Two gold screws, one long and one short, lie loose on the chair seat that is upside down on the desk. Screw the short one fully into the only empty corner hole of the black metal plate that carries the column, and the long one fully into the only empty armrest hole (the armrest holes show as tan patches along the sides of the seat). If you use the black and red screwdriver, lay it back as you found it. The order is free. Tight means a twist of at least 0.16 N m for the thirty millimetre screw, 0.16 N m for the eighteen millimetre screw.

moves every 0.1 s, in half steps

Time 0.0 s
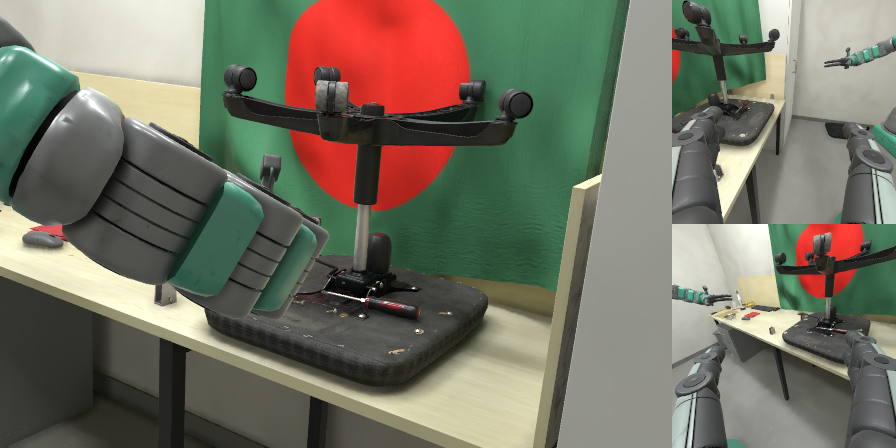C515 R482557450483515597598509516126t500425646i512574647m488574647e442515363 L357567590592507462462501408126t500575645i512426647m488426647e268529569

Lt500499500i500501500m500501500
R510494514504502501500t500506500i500494500m500494500 L518516499496498509500t500494500i500506500m500506500
R526486536507508503500t500512500i500489500m500489500 L547540499488494522500t500488500i500512500m500512500
R539482552509512504500t500511500i500489500m500489500 L566558496484490531500t500489500i500511500m500511500
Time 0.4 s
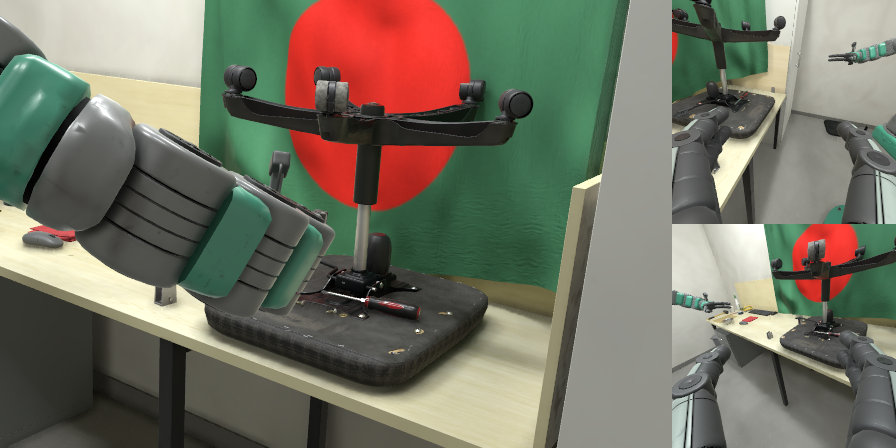C515 R485556455486512598599510513114t500434646i512565647m488565647e443516364 L363573590592514463464492407114t500566646i512435647m488435647e272528569

R544480557511514506500t500509499i500490499m500490499 L569562493483488533500t500491500i500511500m500511500
R544480555513514509500t500507500i500489500m500489500 L564564494485486534500t500493500i500511500m500511500
R544482555511516508500t500506500i500489500m500489500 L560566493485486536500t500494500i500511500m500511500
R546486558510516510500t500506500i500495500m500495500 L557570491487484536500t500494500i500504500m500504500
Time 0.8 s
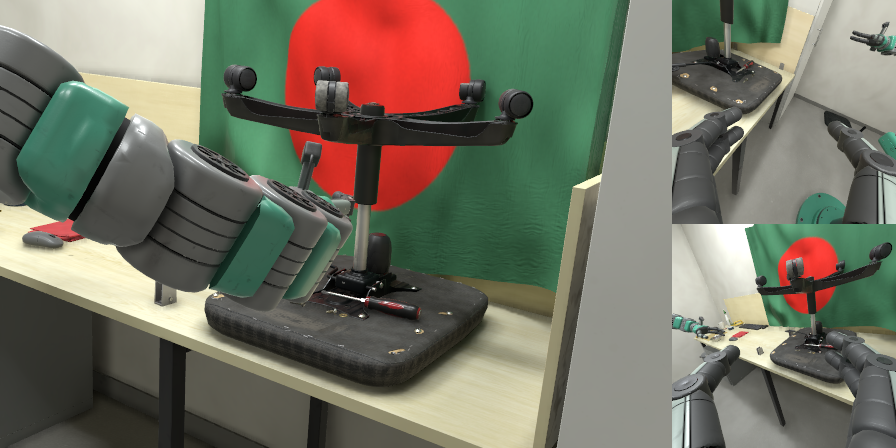C515 R494552467495504600599514505092t500443646i512552647m488552647e448520369 L376586589589532469476474406092t500557646i512448647m488448647e284526569

R544486557510516512500t500506500i500496500m500496500e523508531 L553570490489482537500t500494500i500504500m500504500
R546492558510518514500t500507500i500496500m500496500e526504536 L549570489491480535500t500495500i500499500m500499500
R544496557509518516500t500504501i500492500m500492500e522510533 L545568490491480535500t500496501i500508500m500508500
R546502560508518520500t500498500i500498500m500498500e521520530 L539570489494480533500t500501500i500502500m500502500
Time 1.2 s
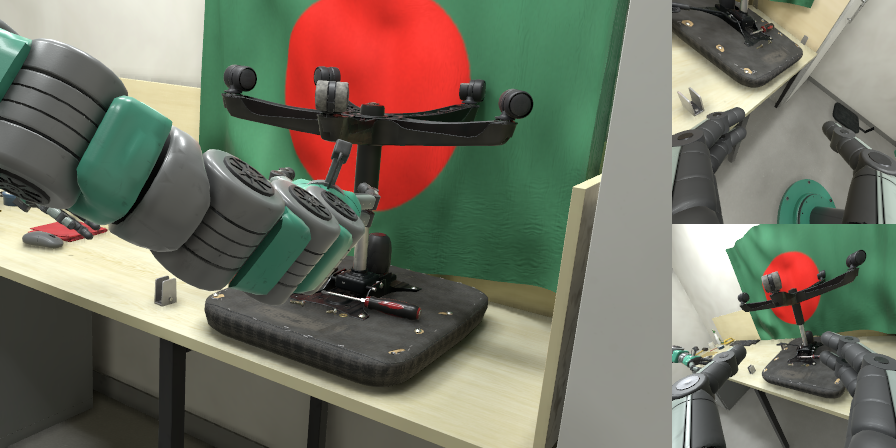C515 R504550479505497600597525496080t500449646i512547647m488547647e453522376 L386601587583551477496464407082t500551646i512452647m488452647e298523567

R544506559508518522500t500502500e523512537 L534568490496478534500t500498500i500502500m500502500
R542512557506518522500t500510499i500493500m500493500e523510539 L532566494499476535500t500488499i500508500m500508500
R540518555504518523500t500502500i500501500m500501500e519516536 L527562497502474533500t500499499i500499500m500499500
R539524552502516523500t500499500e518522534 L523560496505472529500t500496500i500504500m500504500
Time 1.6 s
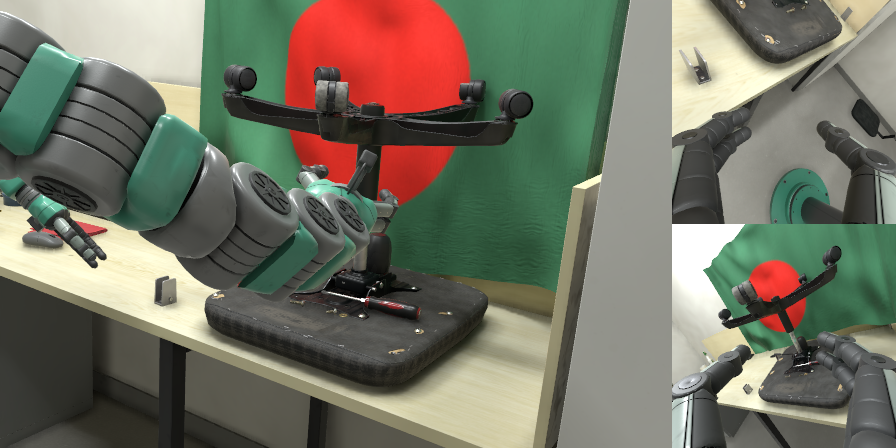C515 R512553491517495598591540486075t500453646i512545647m488545647e459525384 L392615586572568489520464409075t500547646i512455647m488455647e312521562

R535530552501516525500e521514539 L519556498505470527500t500504500i500496500m500496500
R533536549499516526500e523510541 L516550503507470526500
R529542548499514526500e521516539 L515544509512470525500
R525546548499512526500e523518541 L514538511514468521500
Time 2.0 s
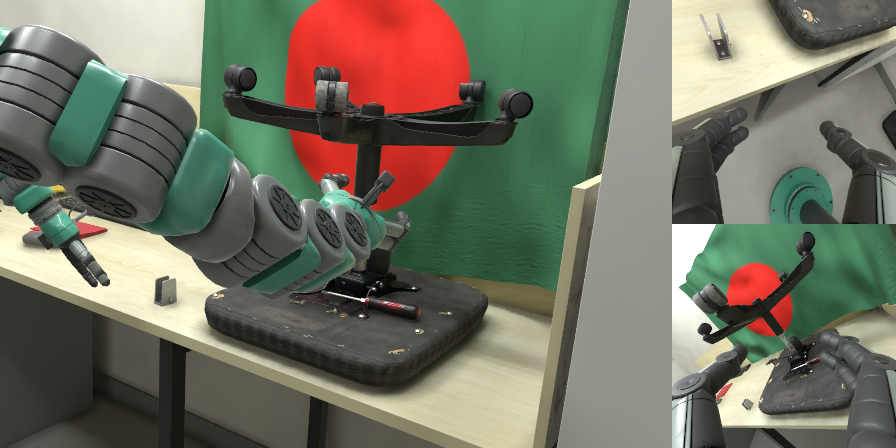C515 R519560501526499596581555478080t500451646i512548647m488548647e463528392 L395626587560580507544475414079t500549646i512452647m488452647e325521555

R522550547497512526500e522512545 L514532511517466519500
R520554545495512526500e520514543 L514524513520466514500
R518558542495512526500 L517516518522468510500
R516556542495510524500e519518540 L519506520524468505500
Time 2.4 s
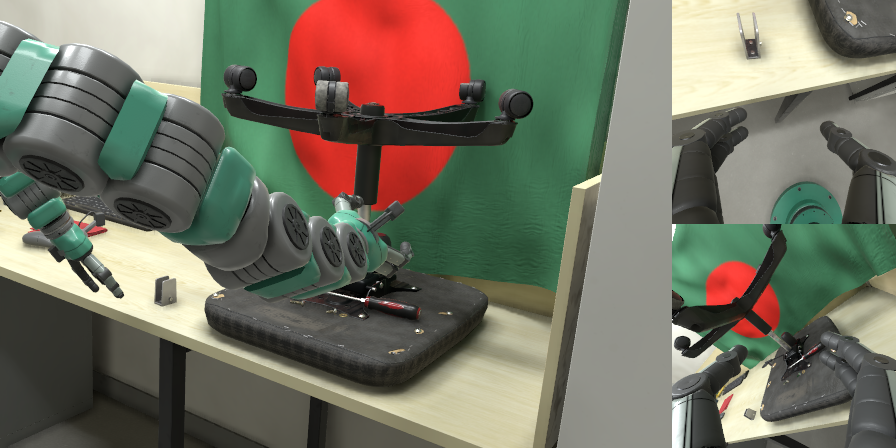C515 R523570509532506594569567472080t500451646i512548647m488548647e468532400 L397631591549583527563488423080t500549646i512452647m488452647e335522548

R515554538494508521500e520508545 L521498520522470500500e498526491
R514556535492508521500e518510542 L523492519523470494500e487536495
R514560535494508521500e517522538 L527488517524472490500e489542496
R512562535494508521500e518522542 L536480515526472483500e489552494
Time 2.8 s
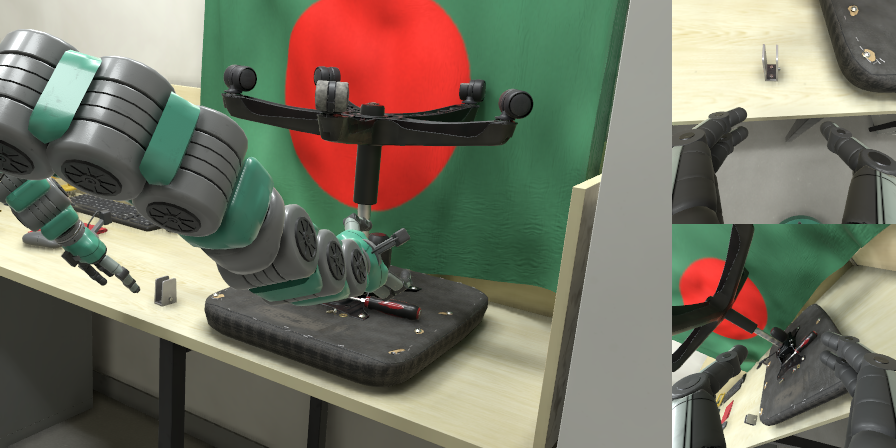C515 R526584517536515592555576466080t500451646i512548647m488548647e472535409 L402629596543574552579498438080t500549646i512452647m488452647e334528546

R514564533492508519500e519514549 L542474516525474478500e489560494
R514564531493510517500e519516549 L548470513521476474500
R514564531493510517500e518522546 L551470512520480471500e506554491
R517564530493508517500e514530541 L553472508517482467500e523542488
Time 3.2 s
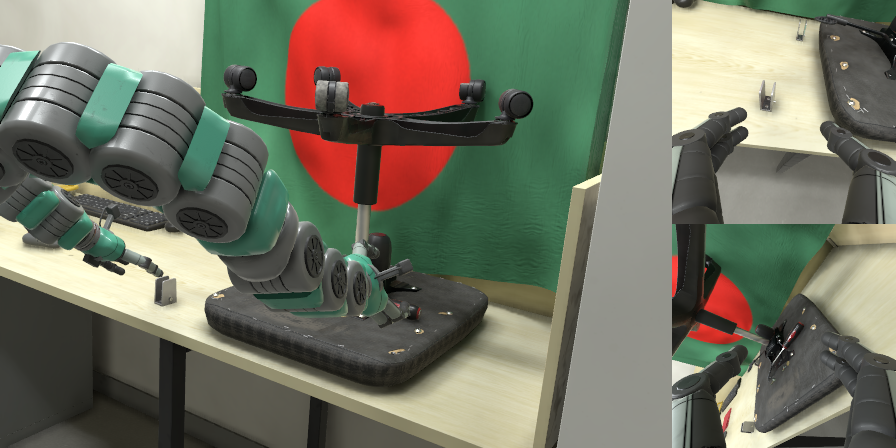C515 R529597524539525589543581459080t500451646i512548647m488548647e477539419 L411622600546557569586490451080t500549646i512452647m488452647e333538545

R521564528493508515500e516532542 L558474507513486464500e537532489
R523564527492510511500e517528548 L560480505507488463500e545528488
R523562527492510509500e520520557 L562486508503488462500e551526489
R527560530495508507500 L562494508497490461500e555526488
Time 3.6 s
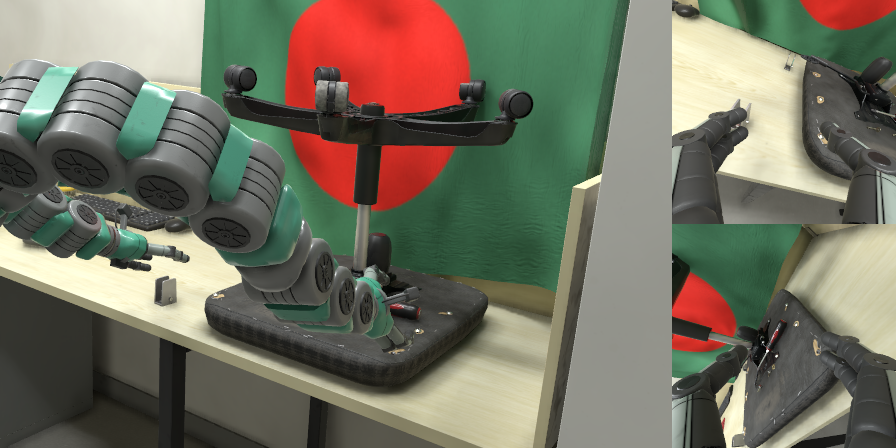C515 R534611529541532585534582453080t500451646i512548647m488548647e480544429 L424618601552541575585469458080t500549646i512452647m488452647e342544542

R531560528495508507500 L561502512493490462500e555528490
R535558527495510503500 L558512517489490463500e553534492
R539552528494510499500 L553526520484490464500e554538492
R543552531494508497500 L548534526482490466500e553544492
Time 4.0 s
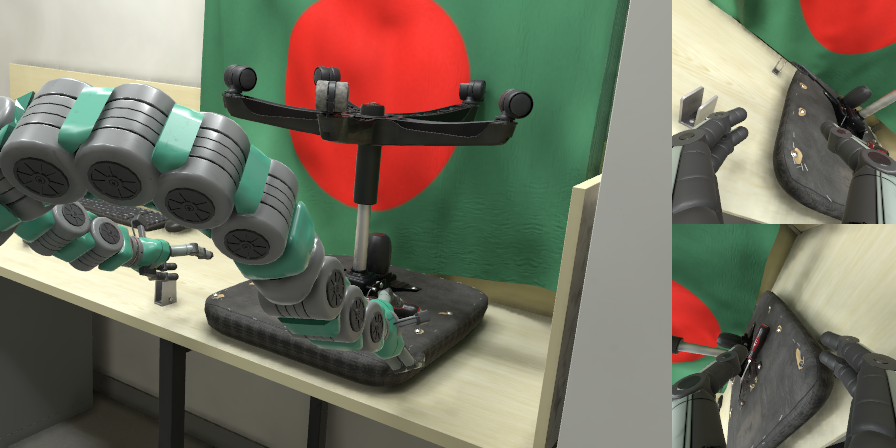C515 R541623535545536582530580449080t500451646i512548647m488548647e484551441 L436621605557534575577445467080t500549646i512452647m488452647e354550540

R547550533495508495500 L543542533480490468500e554546494
R548542536498508491500 L538548536477488471500e556546495
R545540541498506489500 L535552541475488471500
R540532534498506489500 L528546532478490477500
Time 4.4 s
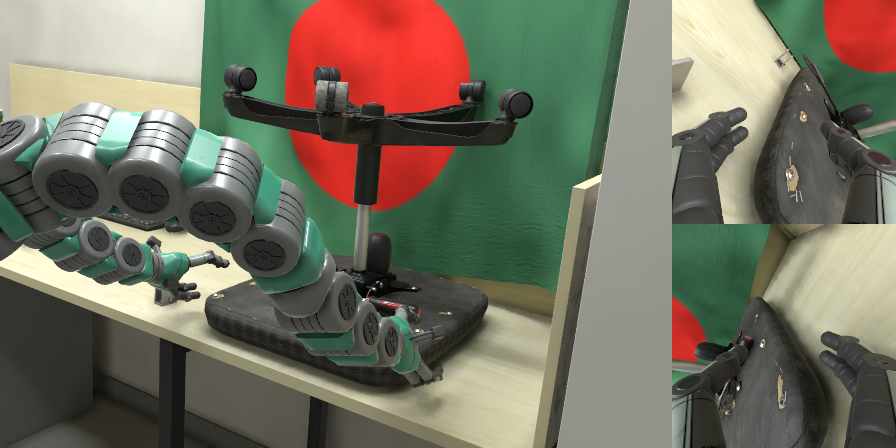C515 R549631542549535580532578446080t500451646i512548647m488548647e487559456 L443630612558533574566427481080t500549646i512452647m488452647e365560539

R521516518 L513526519488494488500
R507504503
hold
L498498500
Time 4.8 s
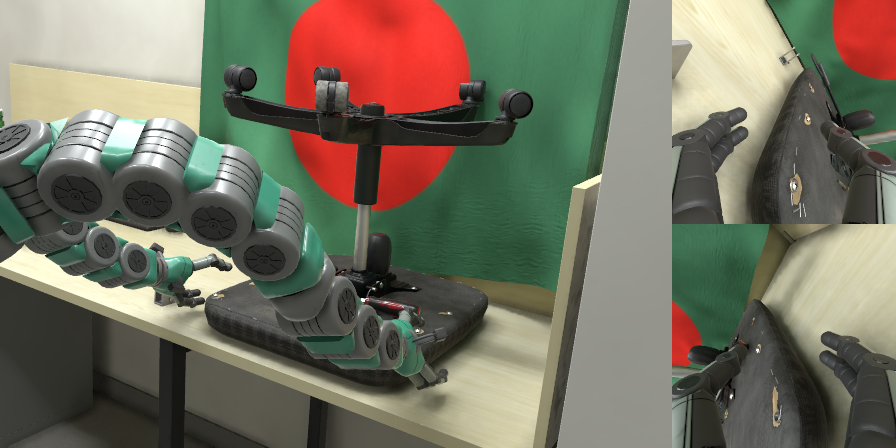C515 R552633544551534579533577445080t500451646i512548647m488548647e486562460 L445633614558534574562423487080t500549646i512452647m488452647e368563538

R503504507 L505504505
R504512519 L518512512
R506518532 L530518516
R505520536 L531522518
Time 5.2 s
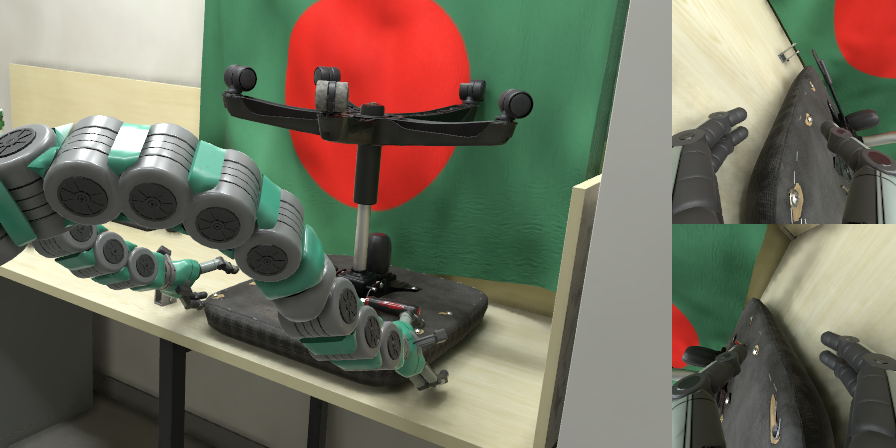C515 R553635548551534579533577445080t500451646i512548647m488548647e486563464 L448635616558534574562423486080t500549646i512452647m488452647e372566537

R502516533t500502500i500499500m500499500 L528518515t500498500
R493512523t500508500i500495500m500495500 L524512501t500493500i500503500m500503500
R485508515t500501500i500499500m500499500 L522508490t500498500i500501500m500501500
R482506511t500508499i500494500m500494500 L518506489t500497500i500503500m500503500
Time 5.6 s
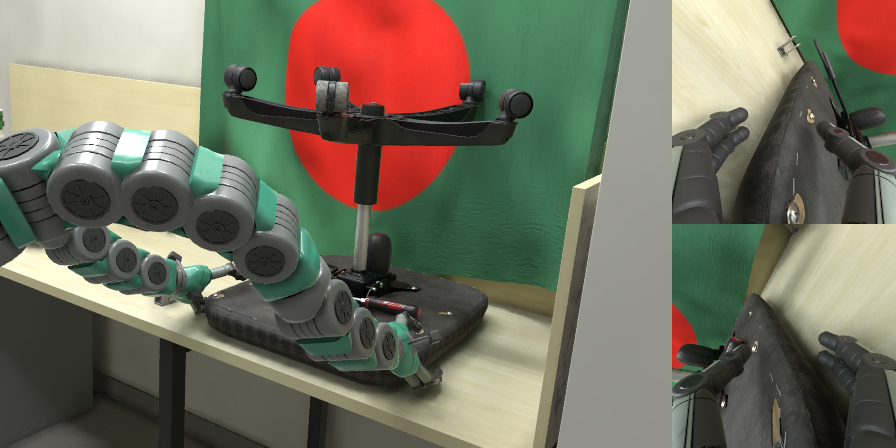C515 R551638553551534579533577445074t500455646i512545647m488545647e485566470 L454638616558534574563423487075t500545646i512453647m488453647e378570535

R486504510t500498500i500501500m500501500 L514504490t500490499i500508500m500508500
R493502507t500498500i500501500m500501500 Lt500500499i500501500m500501500
R498502502t500496500 L502500498t500504500
hold
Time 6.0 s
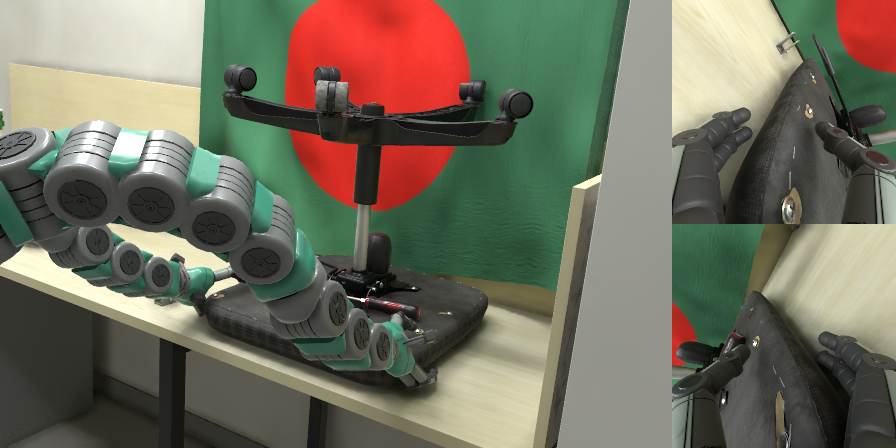C515 R550638554551534579533577445075t500454646i512545647m488545647e484567471 L455638615558534574563423487071t500544645i512456647m488456647e380571534

Rt500504500i500495500m500495500 Lt500495500i500504499m500505499
Lt500495500m500504500
Rt500505500 Lt500495500i500505500m500505500
Rt500504500i500495500m500495500 Lt500495500i500505500m500505500
Rt500505500i500495500m500495500 Lt500495500i500505500m500505500
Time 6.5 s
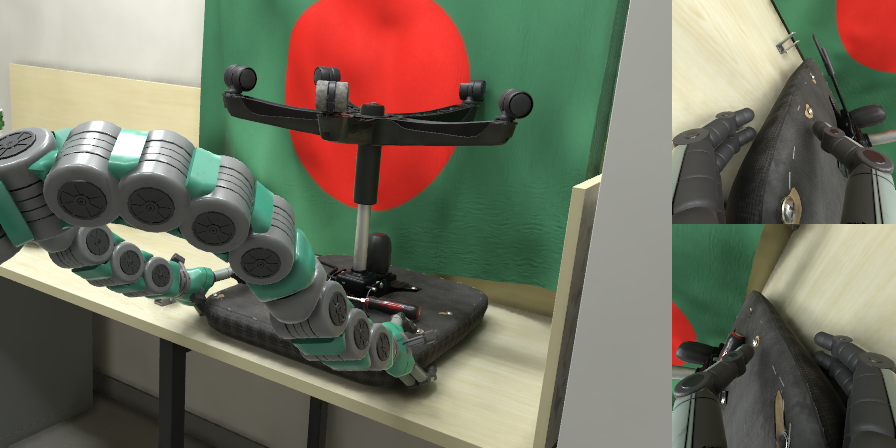C515 R550638554551534579533577445065t500459646i512540647m488540647e484567471 L455638615558534574563423487061t500539646i512461646m488462647e380571534

Rt500505500i500495500m500500499 Lt500495500i500505500m500505500
Rt500505500i500495500m500501500 Lt500495500i500505500m500505500
Rt500505500i500495500 Lt500495500i500505500m500500499
Rt500505500i500495500 Lt500495500i500505500m500499500
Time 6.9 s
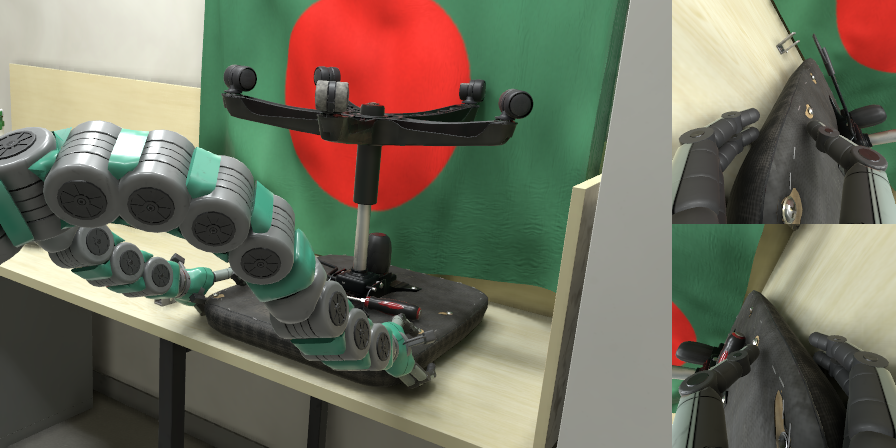C515 R550638554551534579533577445056t500465646i512534647m488541647e484567471 L455638615558534574563423487050t500533646i512467646m488465647e380571534

Rt500506500i500494500 Lt500495500i500505500
Rt500506500i500494500 Lt500495500i500505500
Rt500506500i500494500 Lt500495500i500505500
Rt500506500i500494500 Lt500499500i500505500
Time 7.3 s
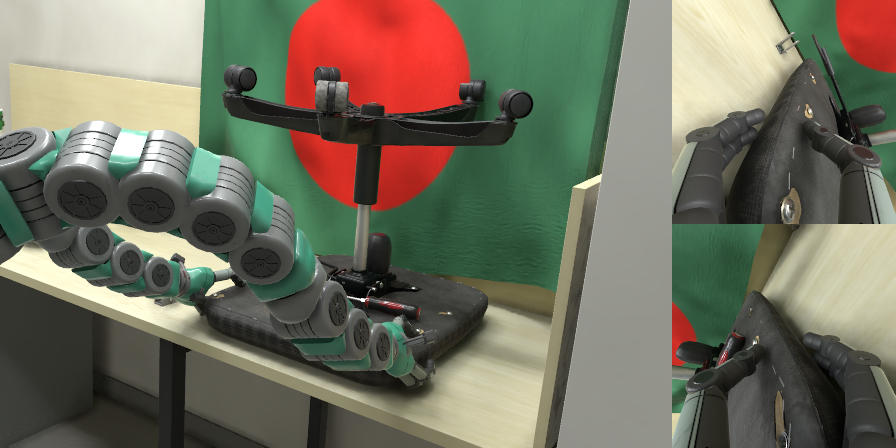C515 R550638554551534579533577445046t500471646i512527647m488541647e484567471 L455638615558534574562423486043t500528646i512472646m488463647e380571534

Rt500501500i500494500 Li500505500
Ri500494500 Li500505500
Ri500494500 Li500505500
Ri500494500 Li500505500
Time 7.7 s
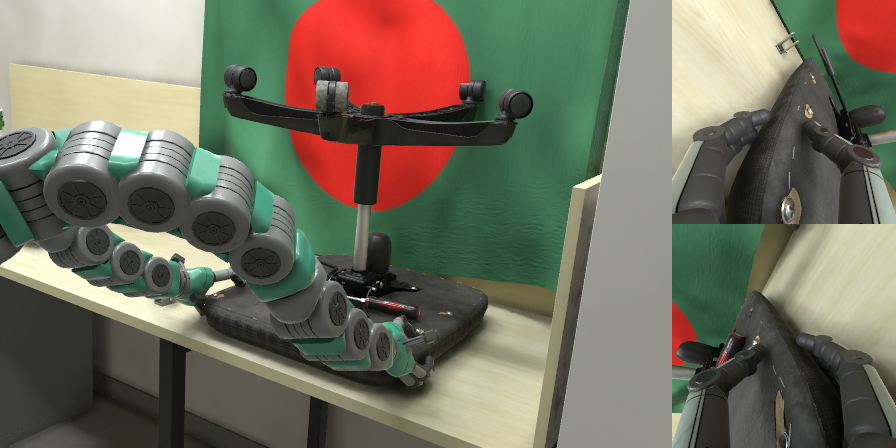C515 R550638554551534579533577445042t500472646i512521647m488541647e484567471 L455638615558534574562423486041t500529646i512478646m488463647e380571534

Ri500494500 Li500505500
Ri500497500 Li500505500
Rt500511497i500493497m500493499 Li500505500
Rt500518494i500489495m500488498 Li500505500
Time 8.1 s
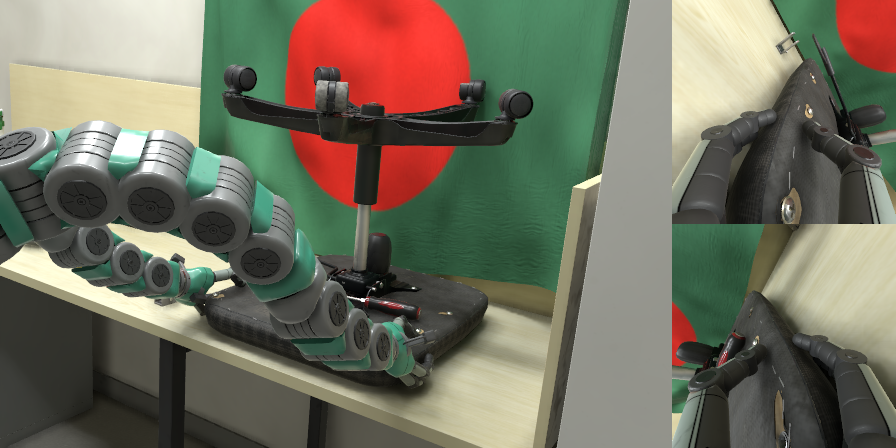C515 R550638554551534579533577445037t500474646i512517647m488539647e484567471 L455638615558534574562423487038t500529646i512484647m488463647e380571534

R500500500t500518494i500488495m500487498 Li500505500
Rt500519493i500486494m500485498 Lt500495499i500503499m500503500
Rt500522491i500484493m500483497 Lt500486496i500508496m500510498
Rt500524490i500482493m500480497 Lt500483495i500510496m500512498
Rt500527488i500480491m500478495 Lt500482494i500512495m500514498
Rt500529486i500479490m500476494 Lt500480493i500514494m500516497
Rm500476495 Lt500477491i500516493m500518496
Rt500530486i500478490m500475494 Lt500474489i500517492m500521495
Lt500472487i500519491m500523494
Lt500471486i500520490m500524493
Lt500470486i500522490m500526493
hold
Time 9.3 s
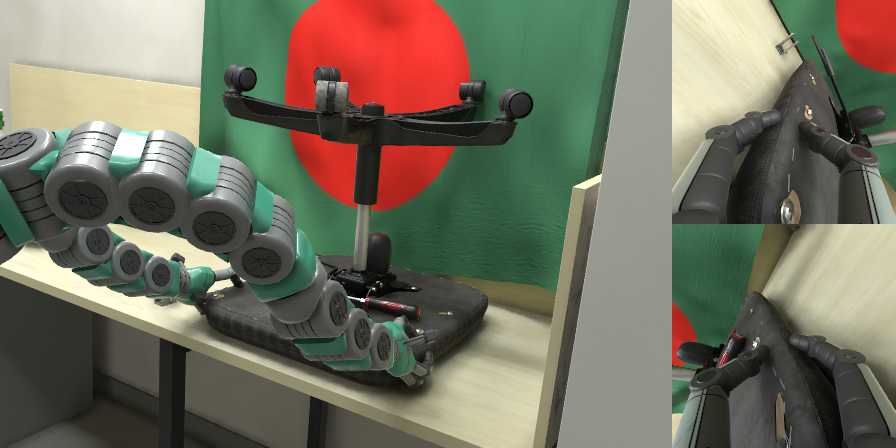C515 R550638555551534579533577445032t500477644i512514645m488537646e484567471 L455638616558534574562423486029t500524644i512489645m488466646e380571534

R493502495 L499500494
R486502489 L497500485
R479500482 L494500477
R474500477 L490500469
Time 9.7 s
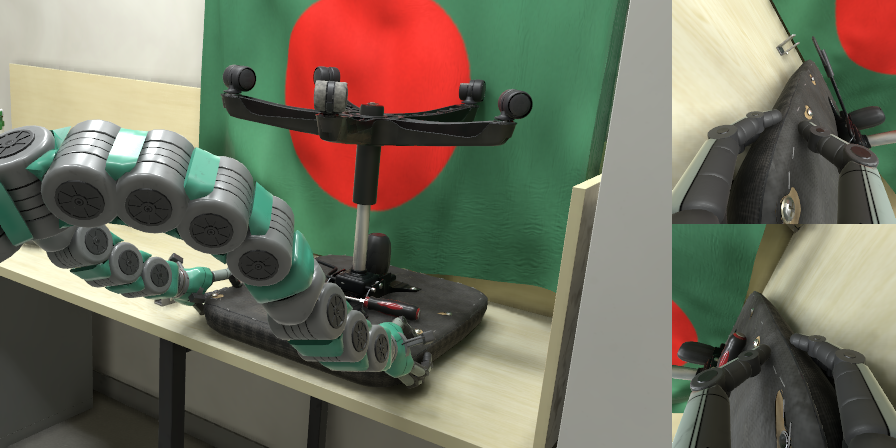C515 R549638553552533579533577446032t500477644i512514646m488538646e483567470 L454638615558534575562423487028t500523644i512489646m488466647e380571533

R473502472 L489500463
R472500474 L487500463
R473500472 L489502461
R472500474 L489500461
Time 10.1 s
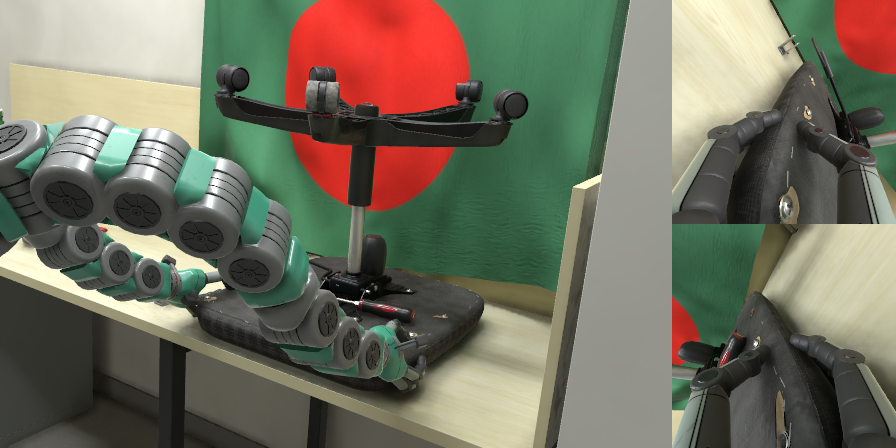C515 R546638549552533579533577446031t500478644i512514646m488538646e482567463 L452638611557533575562423487027t500522644i512489646m488466647e377568533

R472500474 L490500459
R472500474 L490500459
R475500473 L490502457498502502500
R475500473 L490502459
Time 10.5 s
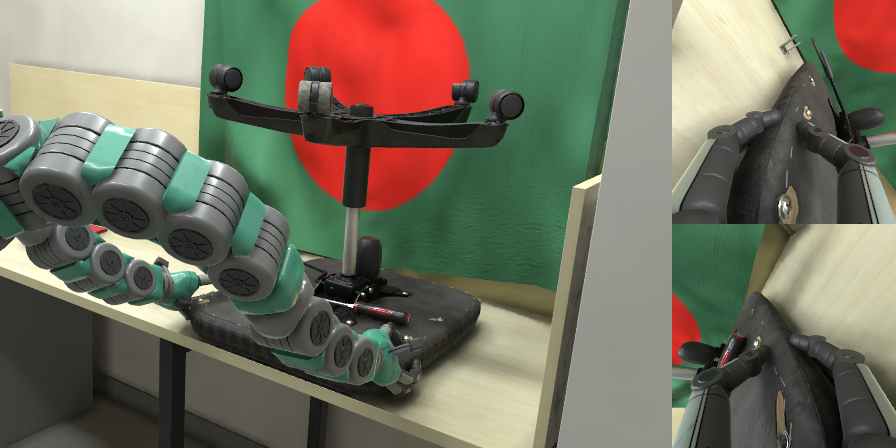C515 R543638544552533579533577446031t500478644i512515646m488538647e481567457 L449637606557533575562423487027t500521644i512489646m488465647e374566533

R474500475 L490500459
R472498474 L489500461
R472498474 L488500459
R474498475 L490500459
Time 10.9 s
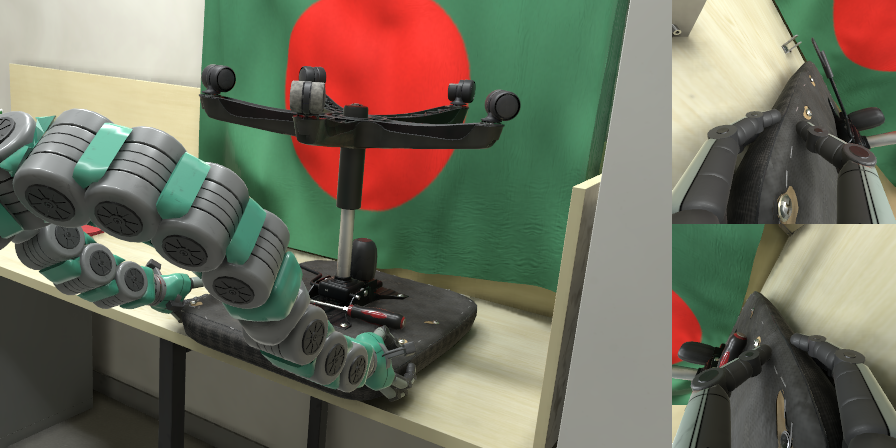C515 R540638541552533579533577445031t500478644i512515646m488538647e481567451 L446637602557533575562423487027t500521644i512489647m488465647e370565533

R474498475 L490500459
R474498475 L489500461
R476498477 L490500466
L497500473
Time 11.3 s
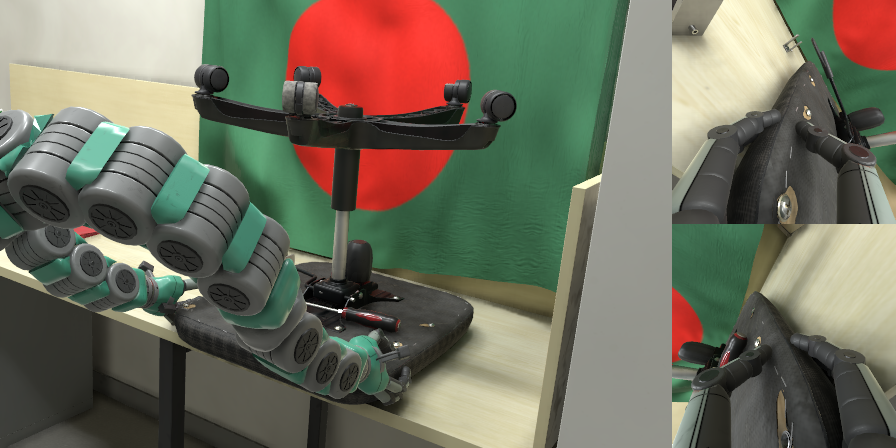C515 R538638537552533579533577446031t500479644i512515646m488538647e481567445 L444637598557533575562423487027t500521644i512489647m488465647e368564534

hold
hold
Rt500516494i500487495m500485498 Lt500484494i500513494m500516497
Rt500501500i500499500m500499500 Lt500499500i500501500m500502500
Rt500499500i500501500m500501500 Lt500501500i500499500m500499500
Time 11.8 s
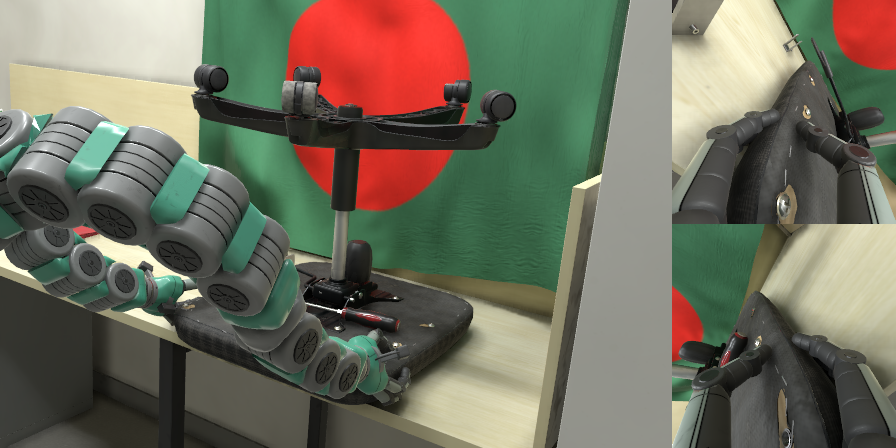C515 R537637536552533579533577446034t500478645i512518648m488541647e481567444 L444637597557533575562423487030t500522644i512486648m488463648e367563534

Rt500498500m500501500 Lt500501500m500499500
Rt500498500i500500499 Lt500502500i500500499
Rt500497500i500500499m500501500 L502502488t500503500i500500499m500500499
Rt500490500i500510498m500506499 Lt500510500i500491498m500495499
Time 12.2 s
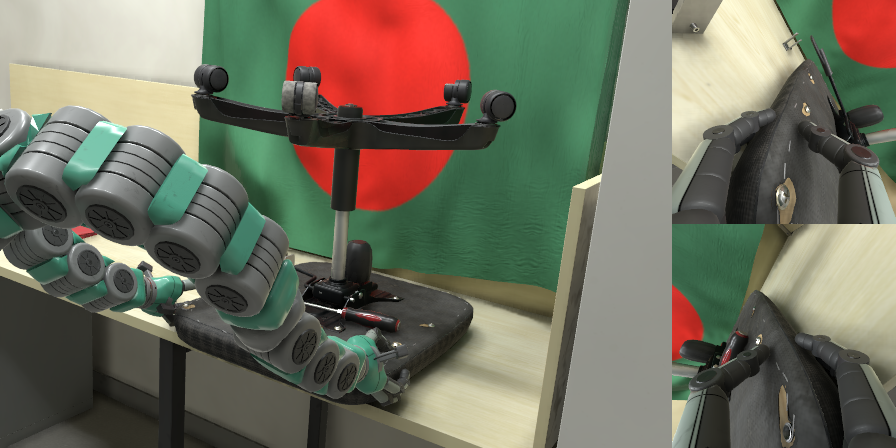C515 R537637536552534579533577445040t500475645i512520648m488543647e481567443 L443637596557534574562423487037t500525644i512482648m488460648e367563534

Rt500484501i500523498m500513499 Lt500515500i500478497m500489498
Rt500481501i500532497m500519499 Lt500518501i500468496m500482498
Rt500486501i500521499m500511500 Lt500515501i500469497
Rt500492500i500508500m500508499 Li500487500m500494500
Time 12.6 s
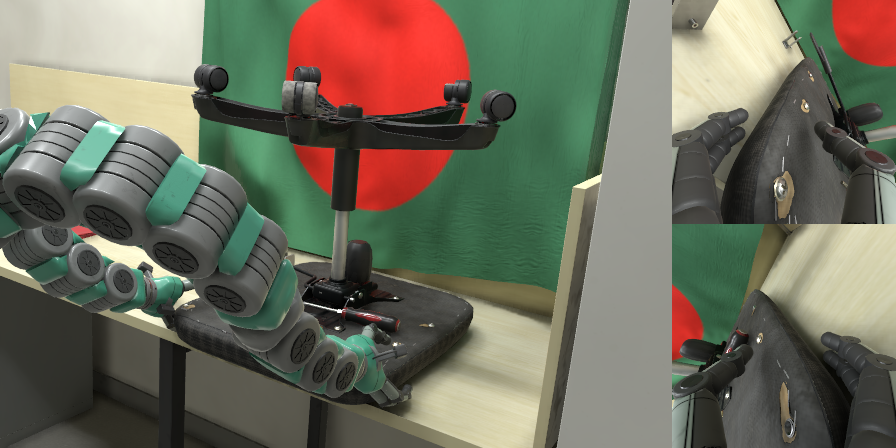C515 R536637536551534579533577445078t500456646i512548645m488552648e481567443 L444637595558534574562423487077t500544646i512451645m488449646e367563533

Ri500499501m500508499 Li500499502m500495500
R509494494498498500500i500497501m500509498e512484500 L493496507i500505502m500494500
R528476481494496497500t500499500m500510498e526458501 L476484518m500493500
R535460476491490494500m500509498e529440497 L467472522502502502500
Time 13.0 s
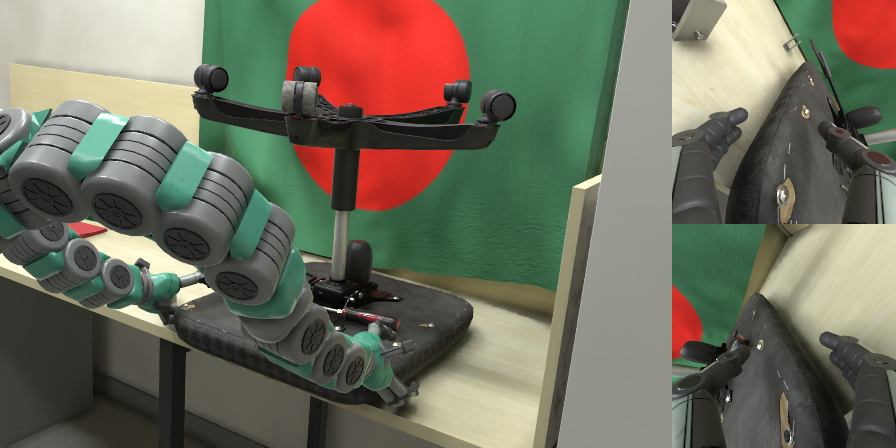C515 R539635534551535579534576444082t500454646i512546646m488559646e483563443 L442636597558534574563423487080t500546646i512453647m488444647e365562535

R522452482484484489500m500499500 L475464515506508509500m500500499
R510450490478480486500m500494501 L487460506509512516500m500504500
R505444493477480483500m500492501 L492458500509514518500m500506500
R505442495477480483500m500493501 L492454498509514518500m500506500
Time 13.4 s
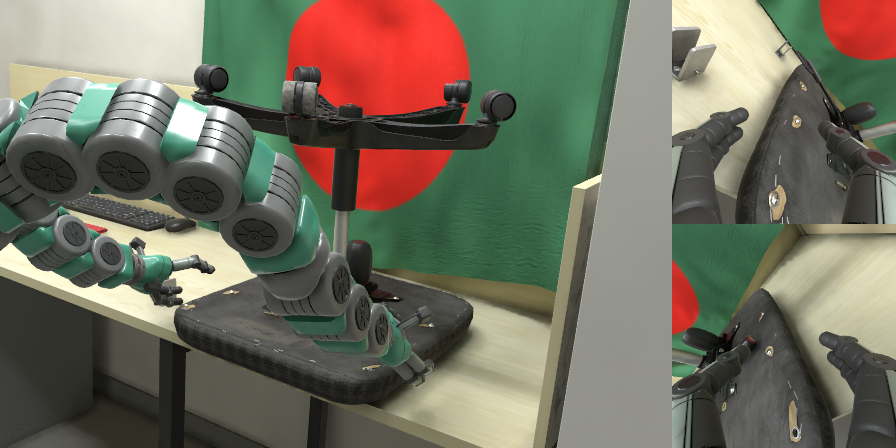C515 R542624531544542580550562440080t500454646i512546647m488555646e485549443 L438627599560536572569431477079t500546646i512454647m488447646e358554539

R503440496476478485500m500494500 L495448493509514518500m500506500
R500454498480482488500m500495500 L496456491508510514500m500505500
Rm500495500 L497476493502506509500m500505500
R500494500m500495500
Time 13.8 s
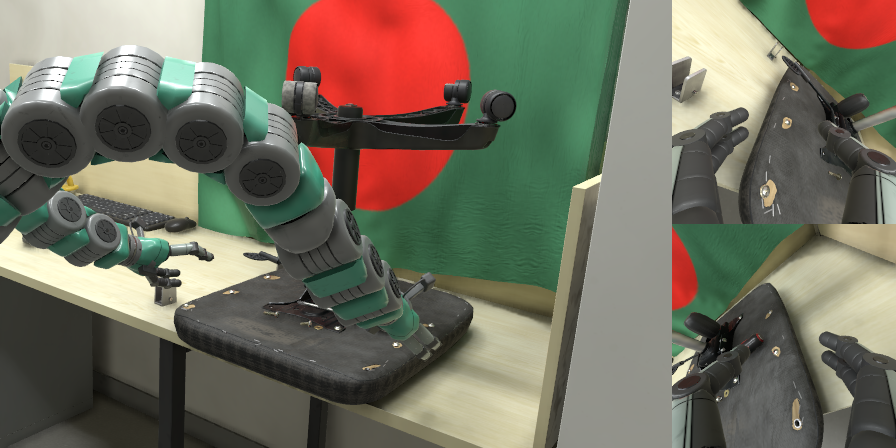C515 R542616531539548579560552439078t500453646i512546647m488550647e484536446 L437620597561538570573438471076t500547646i512454647m488453646e355545539

Rm500496500 L500500500500500500500
Rm500497500
Rt500499500i500501500m500499500 L500500500
Rt500492502i500507502m500507502
